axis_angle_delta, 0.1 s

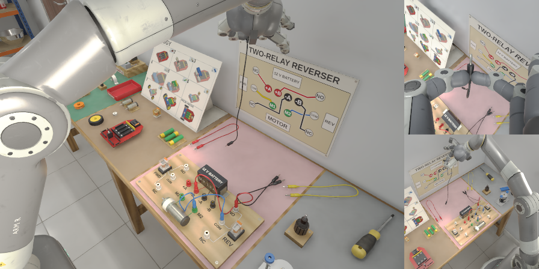R 764 -5 1303, 58 46 -67, 62 -78 0, 1, tips 0 -15 158, 30 103 173, 0 9 160, -30 94 177. Base. Camera 212 -388 1553, 52 54 -66, 70 -72 -3

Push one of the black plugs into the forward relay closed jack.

position: -0.8 0.1 -2.4; rotation: -0.45 0.46 0.77 4.9; gripper: 0.0; thumb: 0.0 0.5 -0.2; index: 0.0 0.5 -0.4; middle: 0.0 -0.8 -0.4; ring: 0.0 0.0 0.0
base: 0.0 0.0 0.0
